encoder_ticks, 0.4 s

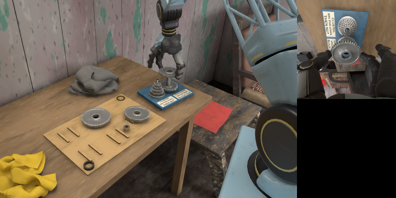R joints 43 48 -8 89 0 40 -25, 542 -585 885, -5 -10 -99, 92 -39 0, 85, tips 0 -57 176, 30 94 176, 0 52 178, -30 95 176. Torso joints 523. Camera 170 457 1483, 33 -75 -57, -90 -44 5
2532,2594,1952,3063,2050,2508,1761,85,0,-57,176,30,94,176,0,52,178,-30,95,176,523

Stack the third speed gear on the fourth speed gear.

2534,2598,1951,3062,2050,2502,1760,70,0,-16,167,30,94,176,0,-7,158,-30,95,177,523
